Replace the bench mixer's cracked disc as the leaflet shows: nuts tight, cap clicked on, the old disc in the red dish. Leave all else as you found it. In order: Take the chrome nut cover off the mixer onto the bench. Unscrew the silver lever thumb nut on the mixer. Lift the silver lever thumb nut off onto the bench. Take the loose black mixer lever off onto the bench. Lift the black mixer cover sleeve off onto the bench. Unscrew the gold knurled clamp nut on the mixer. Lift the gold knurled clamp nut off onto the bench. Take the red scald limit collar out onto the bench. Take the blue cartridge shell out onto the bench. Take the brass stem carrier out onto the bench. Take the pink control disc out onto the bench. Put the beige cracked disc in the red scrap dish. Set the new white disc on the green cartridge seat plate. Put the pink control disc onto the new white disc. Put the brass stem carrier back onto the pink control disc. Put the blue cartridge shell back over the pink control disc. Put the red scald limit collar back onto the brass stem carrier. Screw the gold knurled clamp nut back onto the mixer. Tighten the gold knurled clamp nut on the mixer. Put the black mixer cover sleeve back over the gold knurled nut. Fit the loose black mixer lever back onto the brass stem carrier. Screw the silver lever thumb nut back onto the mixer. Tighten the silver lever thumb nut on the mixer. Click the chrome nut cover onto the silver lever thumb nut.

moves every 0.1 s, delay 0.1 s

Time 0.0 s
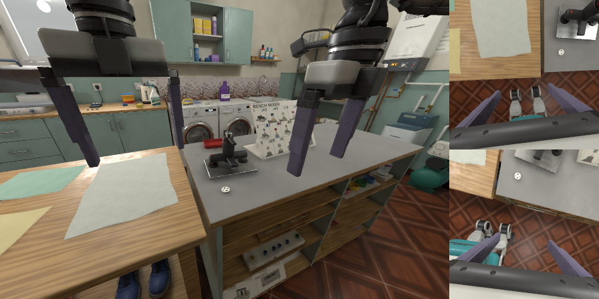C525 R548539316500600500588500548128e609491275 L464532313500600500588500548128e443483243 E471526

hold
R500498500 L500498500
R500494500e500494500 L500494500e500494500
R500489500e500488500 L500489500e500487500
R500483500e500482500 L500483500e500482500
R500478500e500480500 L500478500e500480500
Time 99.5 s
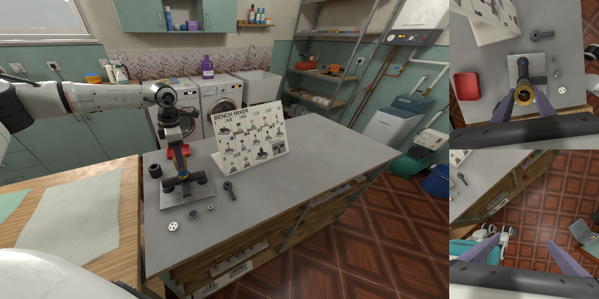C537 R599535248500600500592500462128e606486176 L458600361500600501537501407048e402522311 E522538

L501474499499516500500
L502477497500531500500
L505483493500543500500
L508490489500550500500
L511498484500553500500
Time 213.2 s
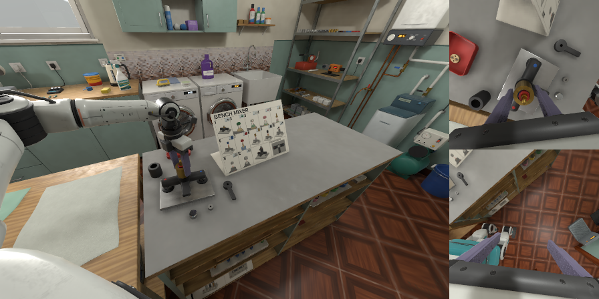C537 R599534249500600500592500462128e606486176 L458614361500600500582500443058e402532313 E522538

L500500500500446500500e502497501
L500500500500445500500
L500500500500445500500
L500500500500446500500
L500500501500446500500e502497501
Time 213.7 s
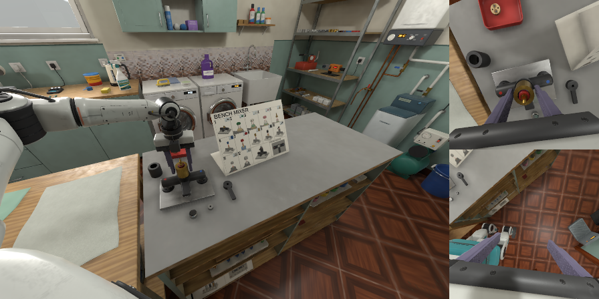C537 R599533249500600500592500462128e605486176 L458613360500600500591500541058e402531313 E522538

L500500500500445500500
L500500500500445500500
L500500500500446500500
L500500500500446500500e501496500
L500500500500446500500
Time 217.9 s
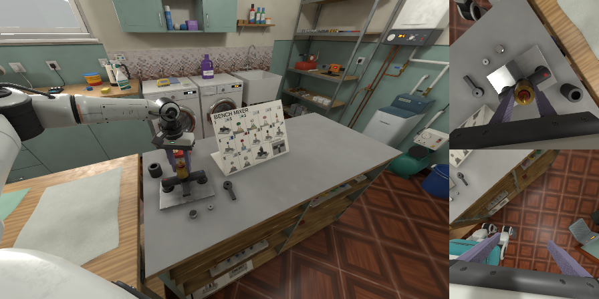C537 R599534249500600500592500462128e606486176 L458614361500600500404500528048e403529313 E522538

L500500500500549500500
L500500500500548500500e499499499
L500500500500548500500
L500500500500548500500
L500500500500542500500
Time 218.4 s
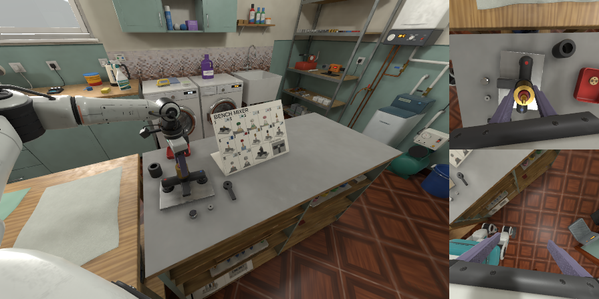C537 R599534249500600500592500462128e606486176 L458614361500600500464500593048e402530313 E522538

L499500500500535500500
L499500500500532500500
L500500500500532500500e501497500
L500500500500532500500
L500500500500532500500
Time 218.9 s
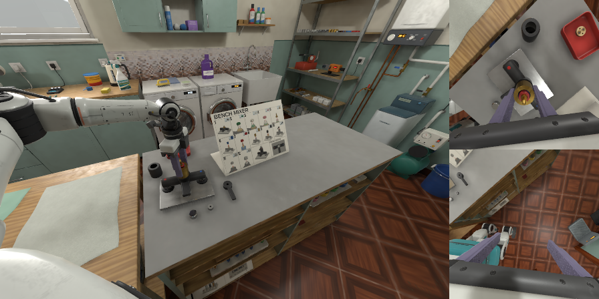C537 R599534249500600500592500462128e605486176 L458614361500600500529500596048e402530313 E522538

L499500500500533500500
L500500500500498500500
hold
hold
hold
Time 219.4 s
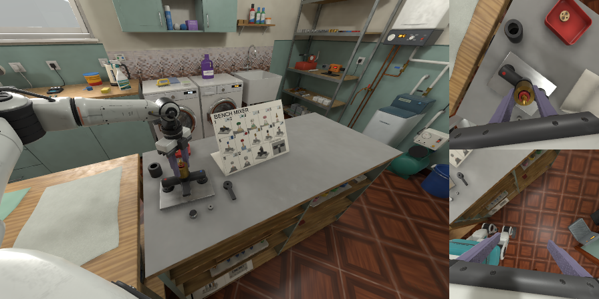C537 R599534249500600500592500462128e606486176 L458614361500600500544500590048e402531313 E522538

hold
L501500499500511500500
L501500499500523500500
L501500499500530500500
L501500499500530500500e502497501
L500500500500519500500
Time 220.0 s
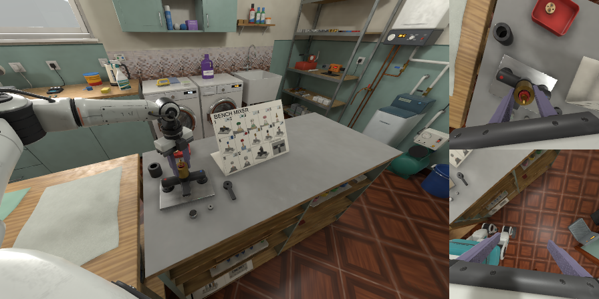C537 R599534249500600500592500462128e605486176 L458614361500600500571500571048e402531313 E522538

L500500500500507500500
hold
L500500500500504500500
hold
L500500500500504500515
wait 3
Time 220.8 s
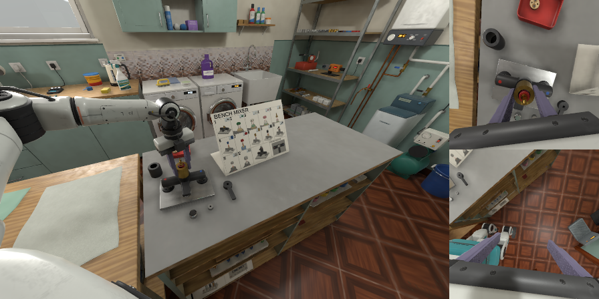C537 R599533249500600500592500462128e605486176 L458614361500600500577500564054e402530313 E522538

hold
hold
L500498500
L500491500
L500481500500500500511
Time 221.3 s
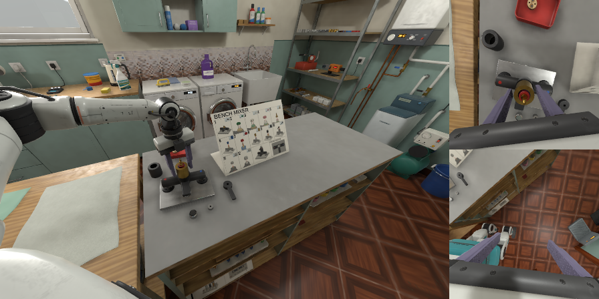C537 R599533248500600500592500462128e605486176 L458612361500600500578500562063e402530313 E522538

L498471501500501500500
L494465503500502500500
L483469508500503500500
L472478513500505500500
L463491517499507500500
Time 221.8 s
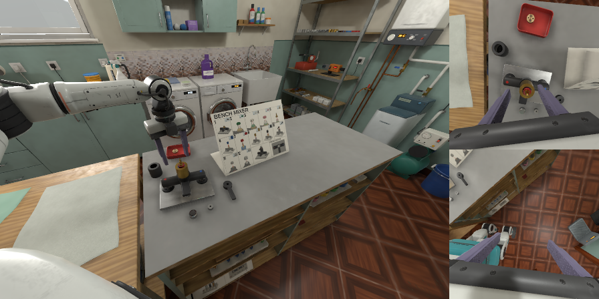C537 R599534249500600500592500462128e605486176 L451596364501600501581499558074e399527310 E522538

L457503520499508501500
L456513520500508501500
L458520519501508500500
L461526518500509500500e497506498
L464530517500509501500
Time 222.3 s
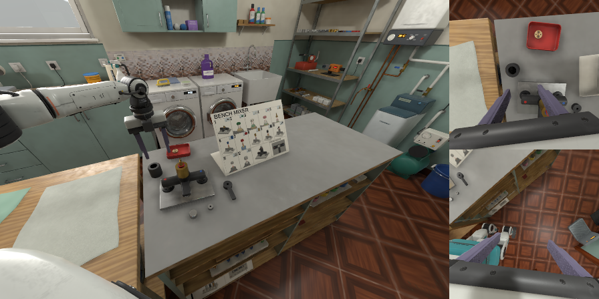C537 R599533249500600500592500462128e606486176 L428604375501600499590500544074e395531308 E522538

L472533514501508501500
L479535509501507501500
L488529505501506500500
L495520503501505500500
L499510501
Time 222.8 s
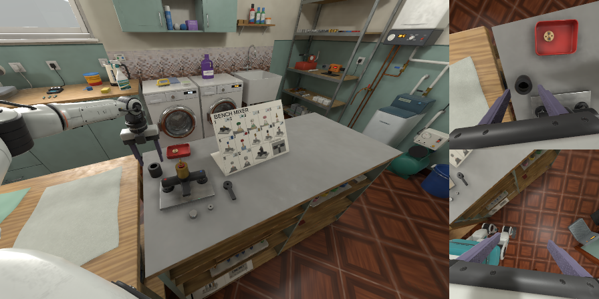C537 R599534248500600500592500462128e606486176 L418620379500600500595500532074e396536309 E522538

hold
L500500500
hold
L500501500
L500507500
L500514501
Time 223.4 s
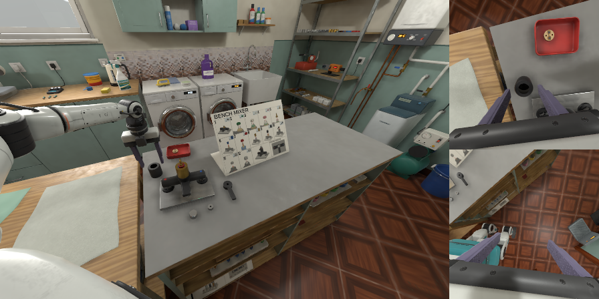C537 R599534249500600500592500462128e605486176 L418622379500600500595500532074e396537309 E522538

L500520501
L500523500
L499520500
L499515501
L500508501
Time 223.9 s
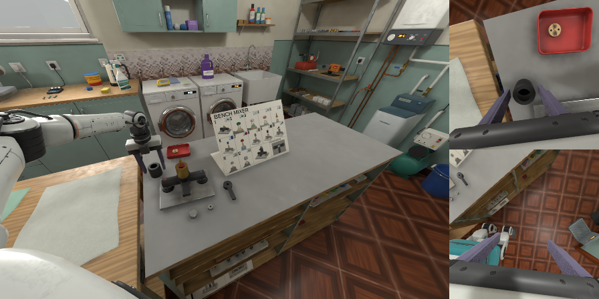C537 R599534249500600500592500462128e606486176 L418633379500600500595500532074e399541311 E522538

L500502500
hold
L500500500500500500473
hold
L500500500
hold
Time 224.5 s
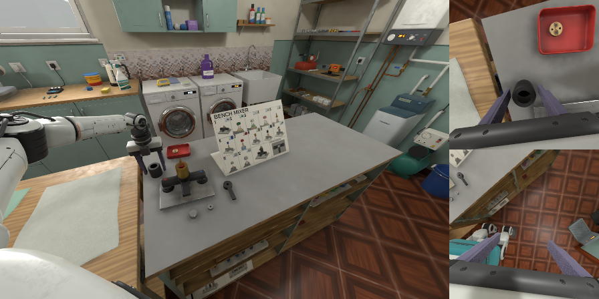C537 R599534249500600500592500462128e606486176 L418633380500600500595500532065e399541311 E522538

hold
hold
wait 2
L500490500
L502478499
L508466496
